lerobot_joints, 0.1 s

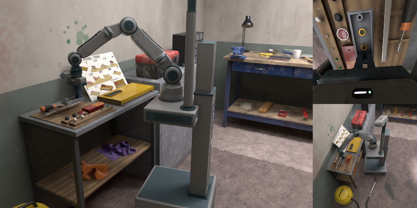R joints -19 38 17 88 -13 56 -37, 546 288 943, 0 0 -100, 98 -22 0, 11. Torso joints 504. Base. Camera -361 1606 1433, 29 -90 -33, -95 -31 0
{"j1.pos": -19.1, "j2.pos": 37.7, "j3.pos": 17.2, "j4.pos": 88.3, "j5.pos": -12.7, "j6.pos": 56.0, "j7.pos": -37.3, "grip.pos": 10, "t1.pos": 503.8, "forward.pos": 0.0, "left.pos": 0.0, "turn_left.pos": 0.0}

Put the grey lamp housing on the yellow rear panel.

{"j1.pos": -13.6, "j2.pos": 32.3, "j3.pos": 17.6, "j4.pos": 98.0, "j5.pos": -12.0, "j6.pos": 51.8, "j7.pos": -41.5, "grip.pos": 0, "t1.pos": 503.8, "forward.pos": 0.0, "left.pos": 0.0, "turn_left.pos": 0.0}
